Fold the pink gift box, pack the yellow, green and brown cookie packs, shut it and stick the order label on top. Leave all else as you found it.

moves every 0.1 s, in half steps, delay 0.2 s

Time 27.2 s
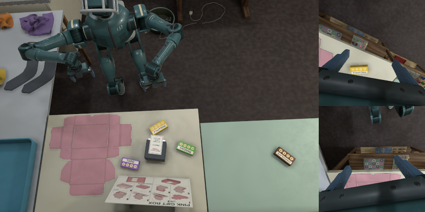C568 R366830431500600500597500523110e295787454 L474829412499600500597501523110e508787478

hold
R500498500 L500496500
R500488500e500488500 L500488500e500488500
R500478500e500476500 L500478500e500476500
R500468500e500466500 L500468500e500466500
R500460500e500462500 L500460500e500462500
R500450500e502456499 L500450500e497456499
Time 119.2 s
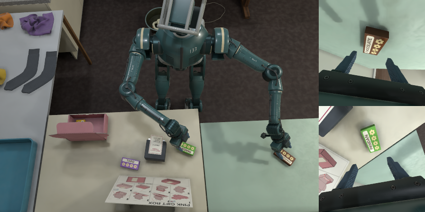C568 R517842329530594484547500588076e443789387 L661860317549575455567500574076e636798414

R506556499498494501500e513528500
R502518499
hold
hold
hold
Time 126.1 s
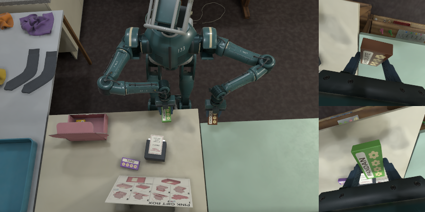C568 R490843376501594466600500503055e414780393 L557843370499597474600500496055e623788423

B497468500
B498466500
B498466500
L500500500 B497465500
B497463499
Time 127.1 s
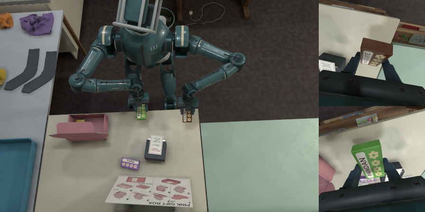C568 R454843380501594466600500503055e376780398 L522843374499597474600500496055e586788427

B497460500
B497461500
B497462500
B497462500
B497462500
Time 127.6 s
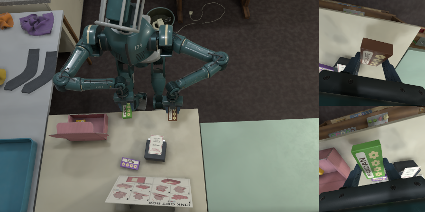C568 R430843383501594466600500503055e355780400 L498843377499597474600500496055e564788430

B497463500
B497464500
B498465500
B498466500
B497468500
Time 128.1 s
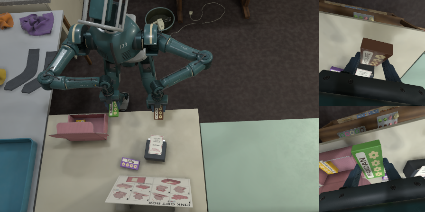C568 R410843386501594466600500503055e334780403 L477843380499597474600500496055e543788432

B497469500
B498471500
B498473500
B498475500
B498476500
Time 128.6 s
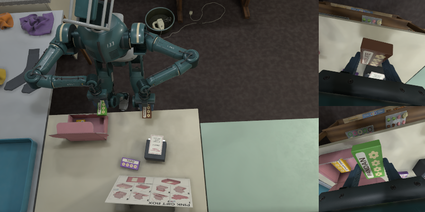C568 R392843388501594466600500503055e316780405 L460843382499597474600500496055e526788434

B498479500
B499481499
B499483499
B499485500
B499488501
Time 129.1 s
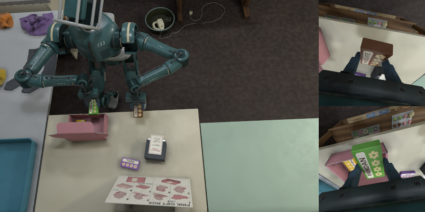C568 R379843389501594466600500503055e304780407 L447843383499597474600500496055e513788436

B499491500
B499493500
B500495500
hold
hold
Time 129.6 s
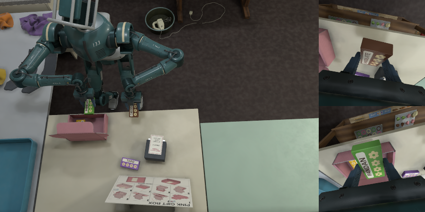C568 R373843390501594466600500503055e297780407 L441843384499597474600500496055e507788437

hold
hold
hold
R495510466
R491518434
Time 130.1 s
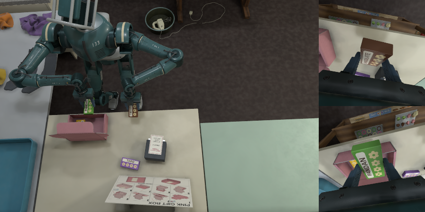C568 R373843390501594466600500503055e297780407 L440843384499597474600500496055e506788436

R488522423
R488522423
R488522423e505510497
R489518429
R495510457
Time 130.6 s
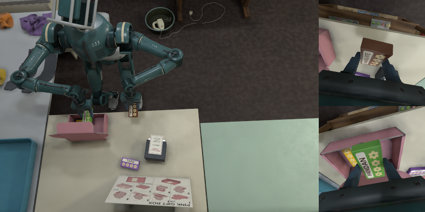C568 R370848372501594466600500503055e296784407 L440843384499597474600500496055e506788436

R500504487
hold
R501498502498500501500
hold
R500504500
